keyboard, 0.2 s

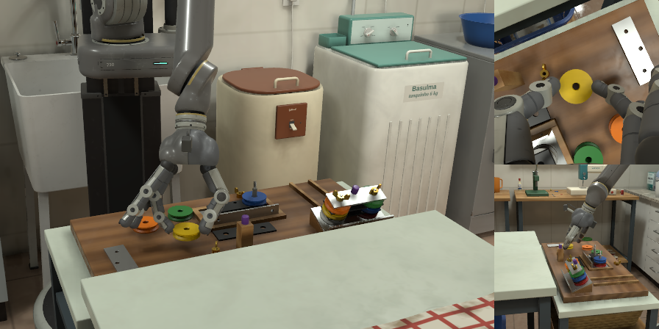R -99 564 1112, -1 88 -47, -100 1 3, 45, tips 0 -36 176, 30 108 170, 0 32 177, -30 104 172. Camera 1439, 1 37 93, 100 -3 0

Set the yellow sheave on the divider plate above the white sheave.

> d16 r19 w40 q6 x15 index 0 -1 1 ring 0 -4 1
